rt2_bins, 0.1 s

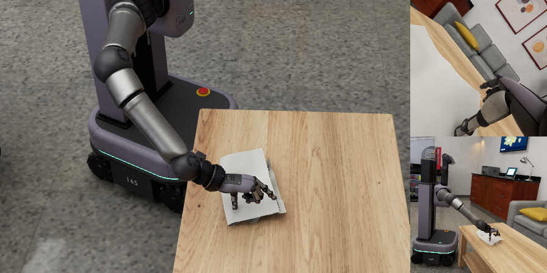R 566 -396 476, 32 17 -93, 82 44 37, 61, tips 12 -11 103, 12 89 104, 6 36 62, -8 34 55. Camera 1108 -1379 1699, -42 61 -67, 85 53 -5

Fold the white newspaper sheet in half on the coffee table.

0 130 129 125 126 131 128 63 128 128 128 128 128 128 128 128 128 128 128 128
